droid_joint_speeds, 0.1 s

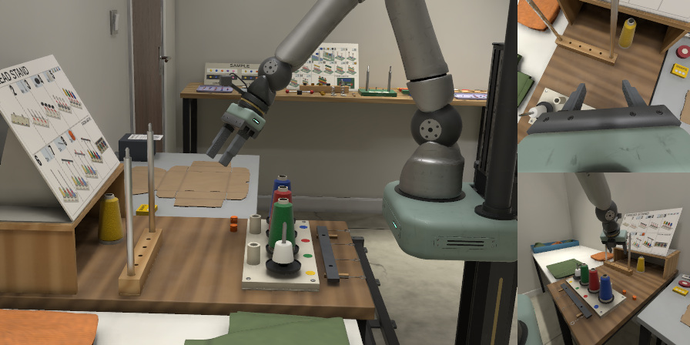R joints 28 15 36 127 32 7 -52, 540 93 1005, 54 26 -80, 44 -90 0, 68. Torso joints 518. Camera 442 1478 1353, 1 -96 -27, -100 -1 2

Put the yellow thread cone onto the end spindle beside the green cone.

[0.66, 0.80, 0.62, -0.36, -0.16, -0.41, -0.51, 0.36, 0.000]
